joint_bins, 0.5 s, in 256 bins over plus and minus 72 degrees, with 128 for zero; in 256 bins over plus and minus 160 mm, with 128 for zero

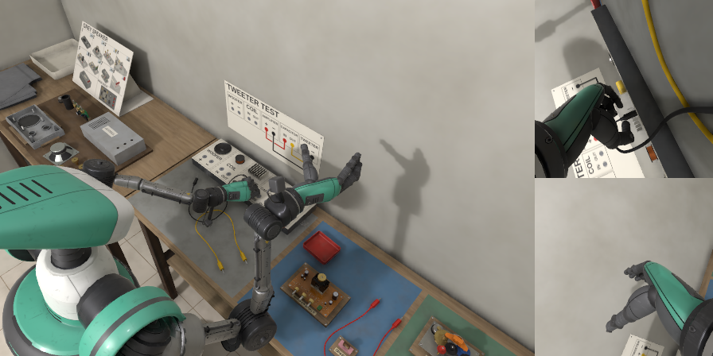R joints 55 15 2 126 5 -80 104, 563 -257 1337, 86 50 12, 51 -86 -5, 96, tips 15 -12 123, 21 106 124, 4 106 125, -13 107 122, -28 104 102. L joints 64 39 -83 93 -17 -46 13, 664 131 861, 82 47 -32, -49 87 2, 16, tips 17 -25 106, 17 -69 108, 6 -44 74, -10 -40 66, -21 -39 59. Torso joints 237. Base. Camera 6 -599 1940, 49 47 -73, 70 -72 1

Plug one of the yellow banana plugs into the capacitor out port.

128 128 128 128 128 128 128 255 128 128 128 128 128 128 128 128 128 128 128 128 128 128 128 132 132 130 146 138 115 118 43 128 128 128 128 128 128 128 128 128 128 128 128 128 128 128 128 128 128 128
